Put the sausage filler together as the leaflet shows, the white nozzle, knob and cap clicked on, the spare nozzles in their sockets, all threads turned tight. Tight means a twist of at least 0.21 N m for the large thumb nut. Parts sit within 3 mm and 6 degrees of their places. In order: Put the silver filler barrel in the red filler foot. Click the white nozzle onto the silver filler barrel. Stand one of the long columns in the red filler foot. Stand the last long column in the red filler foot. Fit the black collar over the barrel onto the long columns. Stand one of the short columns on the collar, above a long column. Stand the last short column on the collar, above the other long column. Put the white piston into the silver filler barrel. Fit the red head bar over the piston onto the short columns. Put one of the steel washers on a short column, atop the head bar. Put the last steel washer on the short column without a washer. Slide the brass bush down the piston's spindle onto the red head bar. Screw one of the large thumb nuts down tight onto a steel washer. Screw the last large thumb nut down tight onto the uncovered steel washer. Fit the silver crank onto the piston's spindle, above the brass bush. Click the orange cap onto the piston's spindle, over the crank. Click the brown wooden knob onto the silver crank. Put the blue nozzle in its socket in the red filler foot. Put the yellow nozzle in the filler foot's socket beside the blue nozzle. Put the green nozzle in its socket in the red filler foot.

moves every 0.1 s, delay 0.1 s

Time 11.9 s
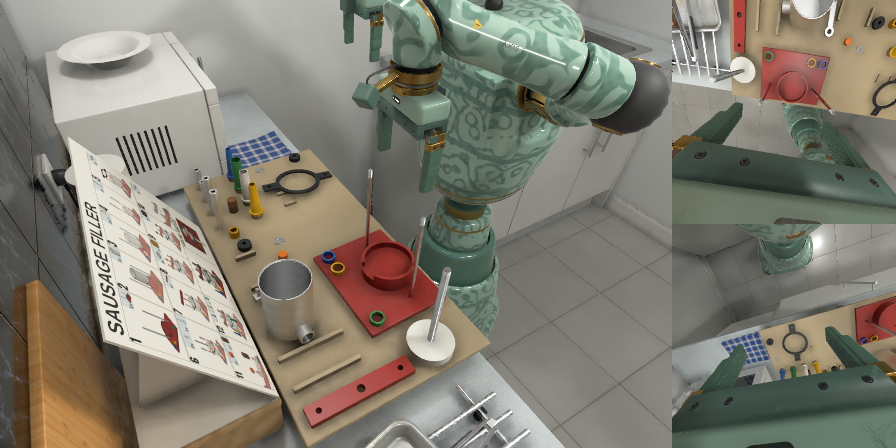C542 R512593493500600500543500410110e491557561 L524598387500600500456500590110e592566383

hold
R501496500 L501496501e502493502
R501489501e506485503 L501488501e504482505
R502481501e509475505 L502480501e505473507
R502475502e510471504 L502475501e504469508
R501474501e509472503 L501474501e502470507
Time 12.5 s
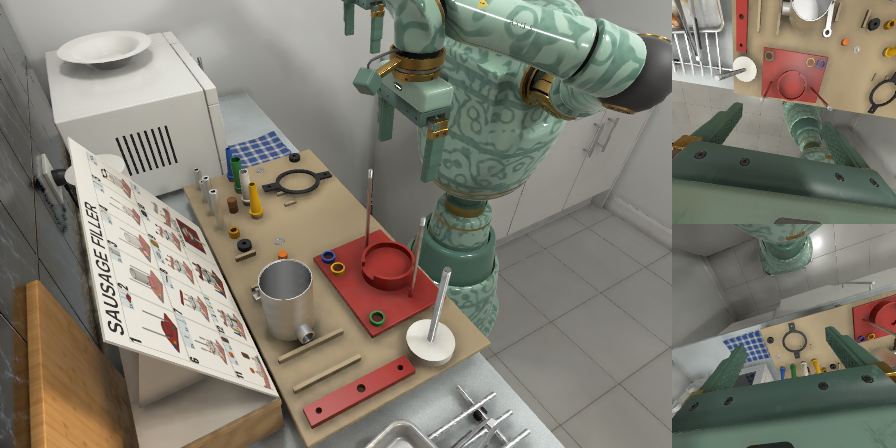C542 R512587493500600500543500410110e493551562 L525592387500600501456500590110e593560384

R500477500e507475502 L500478500e501473506
R499484499e504479502 L499485499e501478504
Re501488501 L499493499e501486501
hold
hold
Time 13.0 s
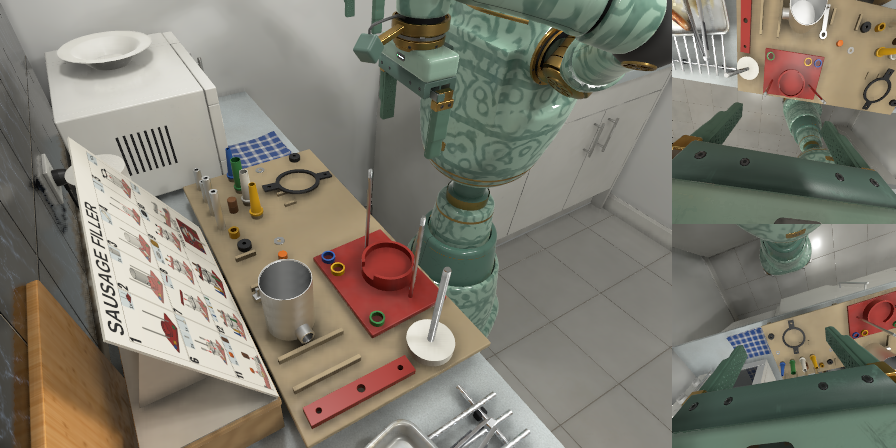C542 R512579493500600500543500410110e496539563 L524584387500600500456500590110e594546387

hold
hold
hold
B501504500
B503510501
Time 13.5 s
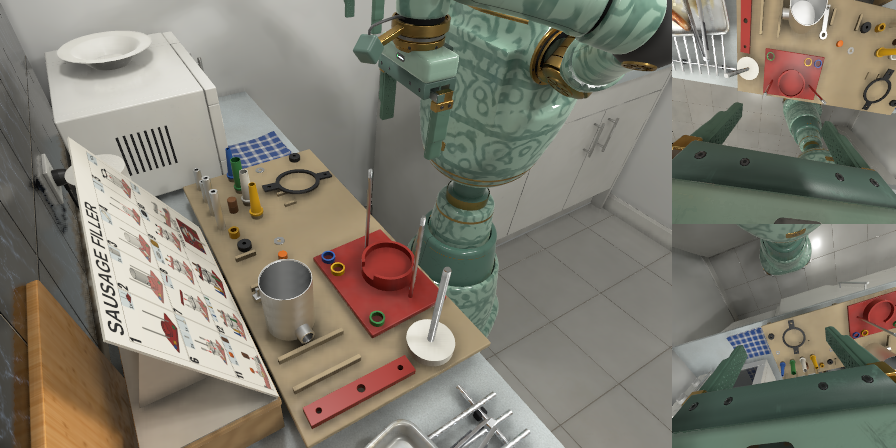C542 R512579493500600500543500410110e496539563 L524584387500600500456500590110e594546387

B505518502
B506526503
B508534503
B510541504
B511547504
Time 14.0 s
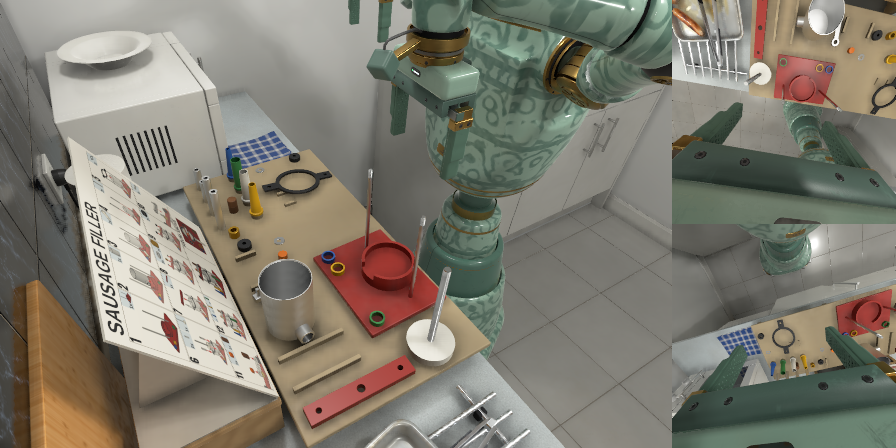C542 R515579476500600500544500410110e499539546 L529584371500600500455500589110e599546371

B513552505
B514556505
B514559505
B515561506
B515562506
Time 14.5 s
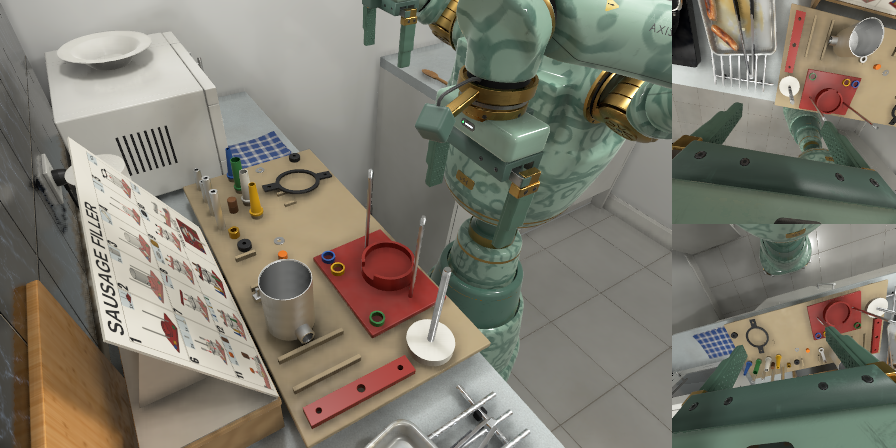C542 R523579444500600500545500411110e505539513 L538584338500600500453500588110e608546341

B515562506
B515560506
B514559506
B513555505
B512550504
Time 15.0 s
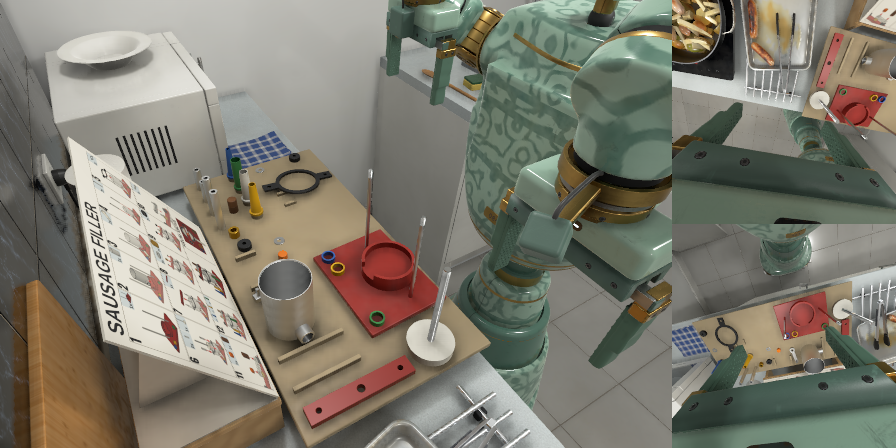C542 R531579410500600500547500412110e512539479 L549584305500600501451500587110e619546309

L500499502 B511544504
R499500502 B510538504
B508531503
B506523502
B504515501
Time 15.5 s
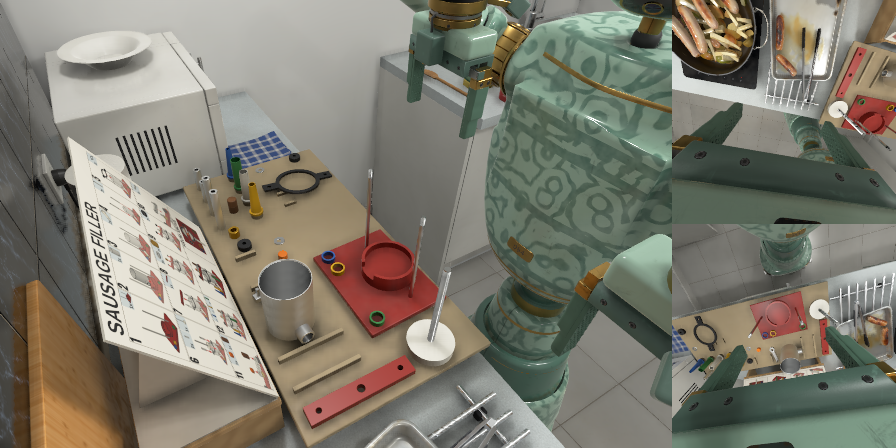C542 R536579389500600501548500412110e517539459 L556584285500600501450499587110e625546290

B501508501
hold
hold
hold
hold
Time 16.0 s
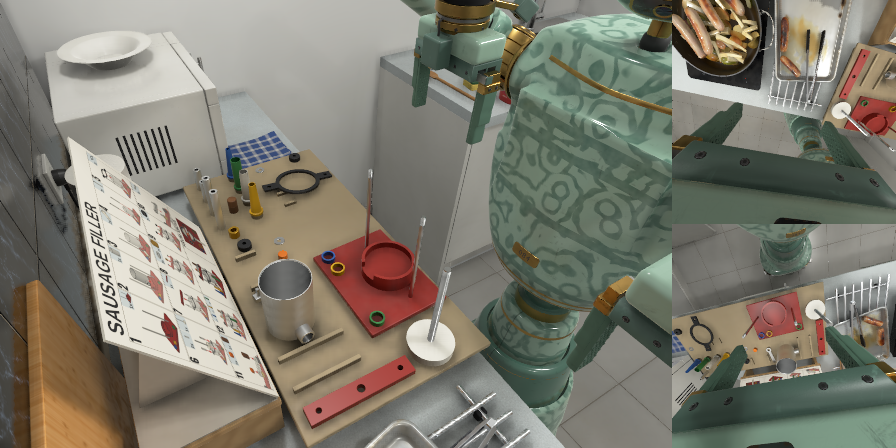C542 R537579388500600500549500413110e517539457 L557584284500600500450500587110e626546288

hold
hold
hold
R492508498500502500500
R482517494500505500500
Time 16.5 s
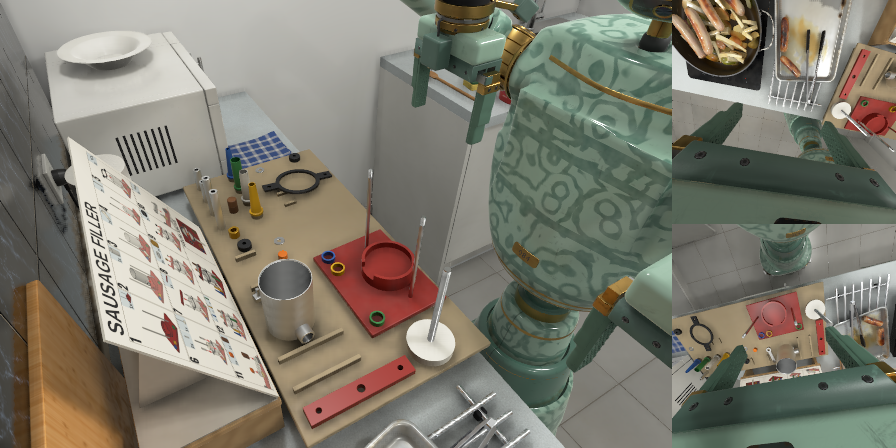C542 R536580388500600500548500412110e517540457 L557584284500600500450500587110e626546288

R470527490500507500500
R462534488500509500500
R457539487500511500500
R455541486499512501497
R455541485499511501500
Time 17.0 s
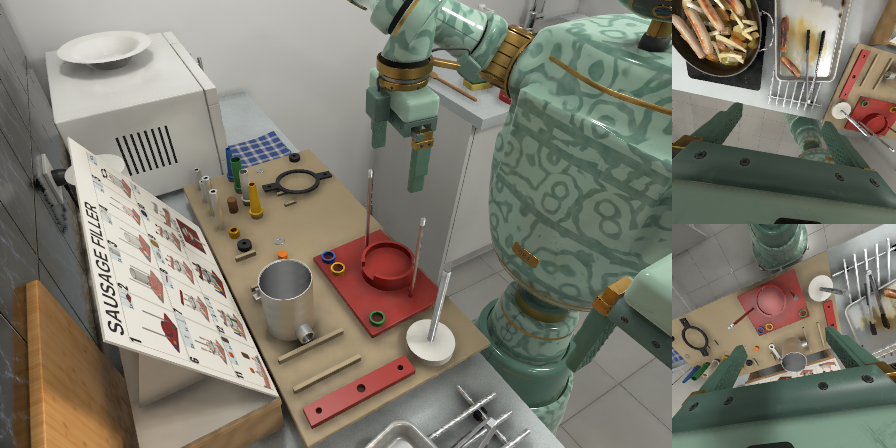C542 R516599381501600500531500405107e511550454 L557584284500600500450500587110e626546288

R456541485500511501500
R455541485500511501500
R454542485499511501500
R455541486499511501500
R456540486499511501500
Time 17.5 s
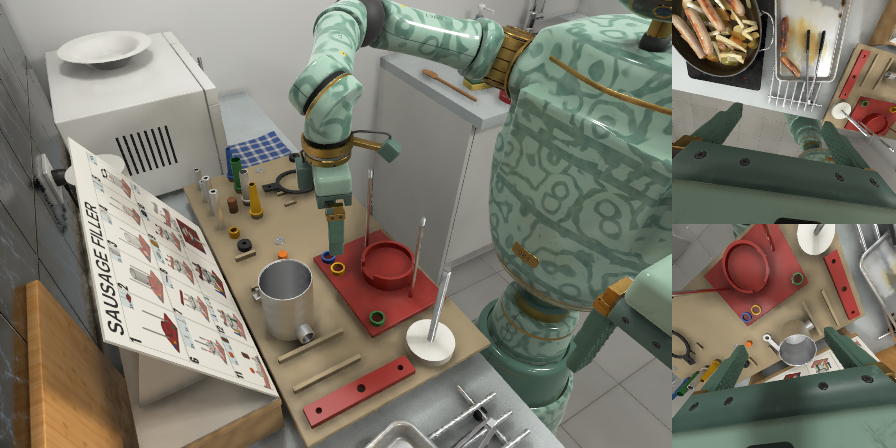C542 R492621373501600501511500401107e507564445 L557584284500600500450500587110e626546288

R461536488500510501500
R468531489500508501500
R479524493499506501500
R489518497
R496509499499501501500
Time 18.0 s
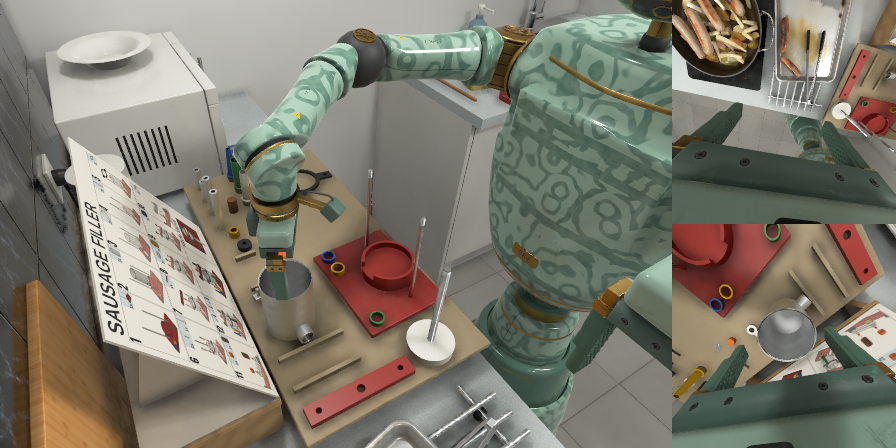C542 R478636368501600501499501400107e508574435 L557584283500600500450500587110e626546288

R499503499
hold
hold
hold
hold
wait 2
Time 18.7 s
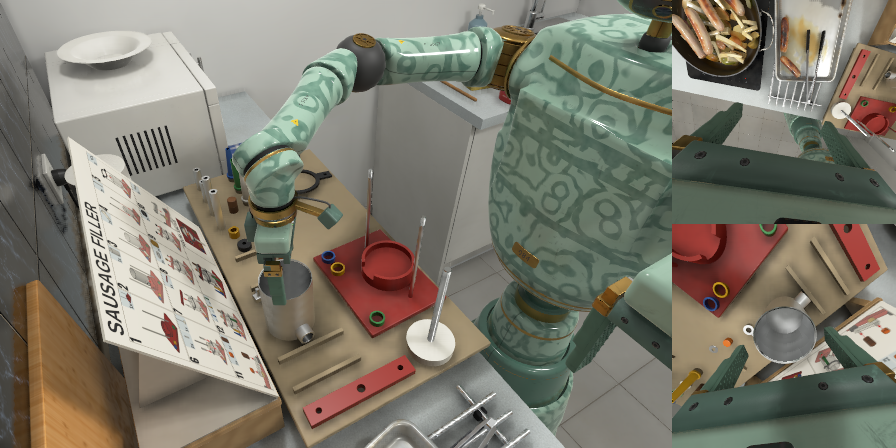C542 R477638368500600500498500400107e508576434 L557584284500600500450500587110e626546288

hold
hold
R501499501
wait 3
R501508499
R501518499
R501524499
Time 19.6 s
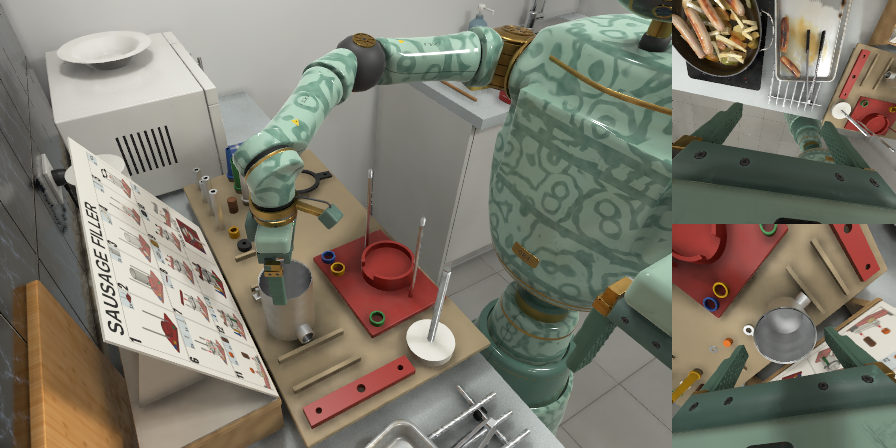C542 R477640368500600500498500400107e508578434 L557584284500600500450500587110e626546288

R501524500
R501520500
R501513500
R501507500
hold
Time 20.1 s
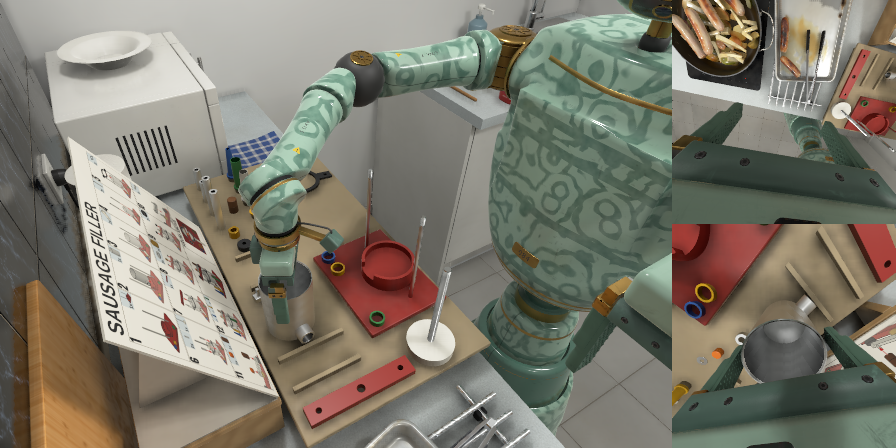C542 R478651368500600500498500400107e508583433 L557584284500600500450500587110e626546288

hold
R500499501500500500460
R500499501500500500460
R500499500500500500460
R500499500500500500490
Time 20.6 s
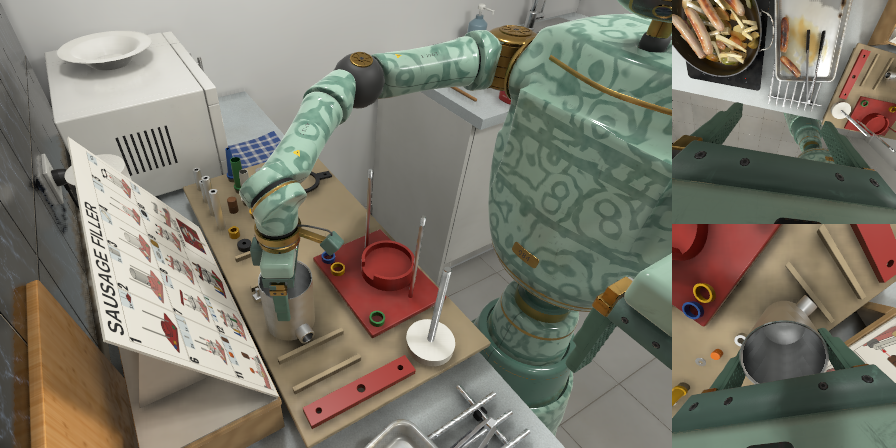C542 R477651368500600500498500400089e508583433 L557584284500600500450500587110e626546288

R500498500500500500490
R501493500500500500490
R501487500
R501488501
R501492501
